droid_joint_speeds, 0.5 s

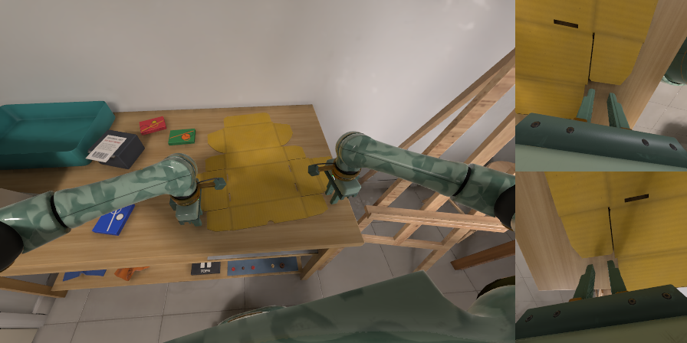R joints 40 56 -57 105 91 -100 -18, 401 -320 22, -3 -1 -100, 100 1 -3, 24. L joints 66 26 -88 94 93 -99 4, 423 95 22, -3 1 -100, -99 11 3, 24. Torso joints 358. Base. Head -13 53. Camera 132 -17 586, 59 -14 -80, -23 -97 0

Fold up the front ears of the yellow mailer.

[-0.03, -0.03, -0.01, -0.06, -0.06, 0.05, -0.04, 0.78, -0.04, -0.03, 0.00, -0.06, -0.05, 0.04, -0.04, 0.78, 0.000, 0.000, 0.000, 0.000, 0.00, 0.00]
